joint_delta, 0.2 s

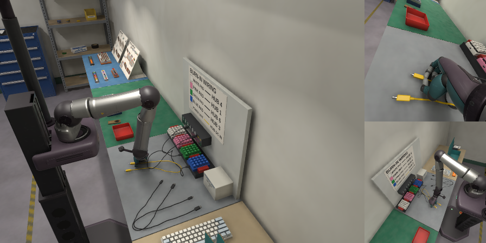R joints 18 80 11 112 -77 -29 0, 331 109 795, -22 11 -97, 45 89 0, 0, tips 17 38 105, 19 52 107, 6 45 63, -10 43 56, -22 42 51. Torso joints 855. Base. Camera 150 -1076 1838, 31 78 -54, 92 -38 -2

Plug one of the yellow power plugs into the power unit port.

R502476503520498503507501t503516491i503485490m500499500r500500500l500500500 B500500500
